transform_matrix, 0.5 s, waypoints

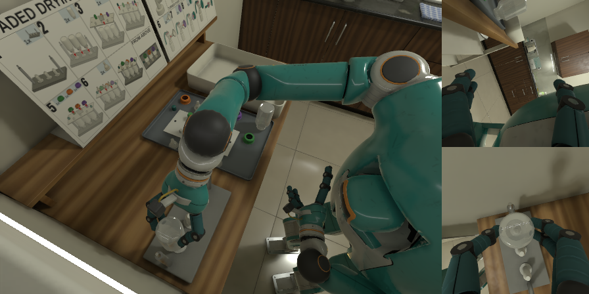R 546 4 171, 34 39 -85, 77 -64 2, 45, tips 0 -31 145, 12 31 146, -12 32 146. L 159 -140 45, -31 -94 -12, -40 1 92, 126, tips 0 75 145, 12 -74 147, -12 -74 147. Base. Camera 472 116 630, -8 -56 -82, -100 8 4
right matrix: 0.542 0.767 0.344 0.546 0.661 -0.642 0.389 0.004 0.519 0.017 -0.855 0.171; gripper: 0.045; thumb: 0.000 -0.031 0.145; index: 0.012 0.031 0.146; middle: -0.012 0.032 0.146
left matrix: 0.865 -0.397 -0.309 0.159 -0.332 0.011 -0.943 -0.140 0.377 0.918 -0.122 0.045; gripper: 0.126; thumb: 0.000 0.075 0.145; index: 0.012 -0.074 0.147; middle: -0.012 -0.074 0.147
base: 0.000 0.000 0.000

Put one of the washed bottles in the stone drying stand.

right matrix: 0.541 0.770 0.337 0.547 0.663 -0.638 0.392 0.003 0.517 0.011 -0.856 0.124; gripper: 0.031; thumb: 0.000 -0.023 0.144; index: 0.012 0.025 0.145; middle: -0.012 0.024 0.145
left matrix: 0.865 -0.396 -0.309 0.159 -0.332 0.011 -0.943 -0.140 0.377 0.918 -0.122 0.045
